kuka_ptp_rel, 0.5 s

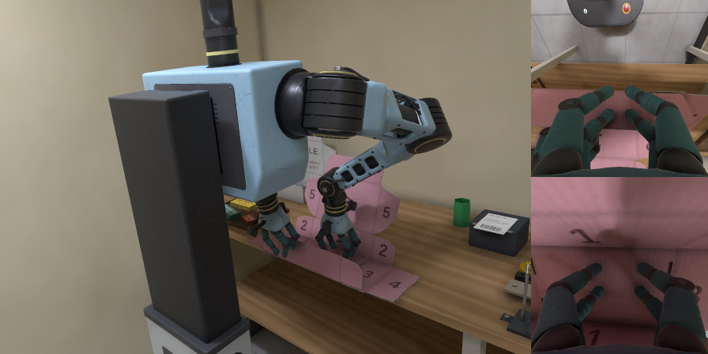R joints 75 11 -121 91 -117 53 5, 385 2 823, 12 7 -99, -2 -100 -7, 45, tips 19 -31 131, 19 31 131, -19 30 132, -19 -31 131. L joints 42 46 -100 129 20 -78 2, 273 105 856, 26 -6 -97, 5 100 -5, 14, tips 19 15 131, 19 -15 131, -19 -15 132, -19 16 131. Torso joints 812. Base. Camera -489 -631 1410, 66 68 -31, 69 -72 -10

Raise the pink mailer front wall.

R: PTP_REL {A1 0.00, A2 0.03, A3 0.00, A4 -0.01, A5 0.03, A6 -0.03, A7 -0.05}
R: GRIP(45.7)
R: SET_middle({middle_x 0.0, middle_y 0.7, middle_z -1.0})
L: PTP_REL {A1 2.37, A2 -0.82, A3 3.40, A4 -8.87, A5 13.60, A6 7.17, A7 -9.76}
L: GRIP(14.3)
L: SET_ring({ring_x 0.0, ring_y -0.6, ring_z -1.0})
